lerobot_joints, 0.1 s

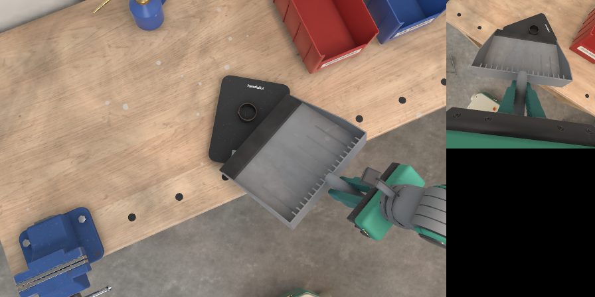R joints 94 79 -71 136 -90 91 16, 450 -180 175, 32 15 -94, 42 -91 -1, 22. Camera 476 76 1041, 16 -8 -98, -40 -92 1
{"j1.pos": 93.8, "j2.pos": 79.1, "j3.pos": -71.3, "j4.pos": 136.4, "j5.pos": -89.6, "j6.pos": 91.0, "j7.pos": 16.0, "grip.pos": 17}

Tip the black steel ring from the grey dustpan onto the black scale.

{"j1.pos": 88.4, "j2.pos": 78.4, "j3.pos": -71.9, "j4.pos": 135.3, "j5.pos": -91.5, "j6.pos": 88.4, "j7.pos": 14.6, "grip.pos": 1}
